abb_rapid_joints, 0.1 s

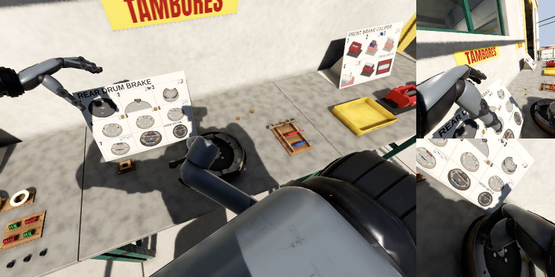R joints -14 15 -31 123 -22 -80 49, 438 -176 87, 0 0 -100, 95 -31 0, 5, tips 17 35 123, 25 59 124, 6 56 124, -14 43 56. L joints 53 48 -33 90 110 -53 -13, 639 36 369, -12 -62 -78, -60 67 -44, 96, tips 17 13 122, 29 -106 123, 6 -107 125, -18 -107 121. Torso joints 777. Camera 113 -38 683, 51 -31 -81, -52 -85 0
T_ROB_R: MoveAbsJ [-13.7,14.7,-31.2,123.3,-21.7,-79.7,48.5], vmax, fine, tool0;
T_ROB_R: g_MoveTo 5.5;
T_ROB_R: Set_thumb [17.1,35.3,123.1];
T_ROB_R: Set_index [24.5,58.5,124.1];
T_ROB_R: Set_middle [5.6,56.0,124.4];
T_ROB_R: Set_ring [-13.5,42.6,56.4];
T_ROB_L: MoveAbsJ [52.9,48.4,-33.2,90.3,110.5,-52.7,-12.9], vmax, fine, tool0;
T_ROB_L: g_MoveTo 96.0;
T_ROB_L: Set_thumb [16.9,12.7,121.9];
T_ROB_L: Set_index [29.1,-106.0,123.5];
T_ROB_L: Set_middle [5.6,-106.9,124.6];
T_ROB_L: Set_ring [-18.0,-107.0,121.0];
Set_torso [777.4];

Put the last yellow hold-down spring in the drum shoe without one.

T_ROB_R: MoveAbsJ [-14.1,14.9,-31.2,122.6,-21.9,-78.5,48.9], vmax, fine, tool0;
T_ROB_R: g_MoveTo 0.0;
T_ROB_R: Set_thumb [18.1,46.9,119.4];
T_ROB_R: Set_index [24.6,52.8,122.1];
T_ROB_R: Set_middle [5.6,50.2,121.6];
T_ROB_R: Set_ring [-13.4,42.4,56.6];
T_ROB_L: Set_thumb [16.8,12.6,122.0];
T_ROB_L: Set_index [29.1,-105.9,123.5];
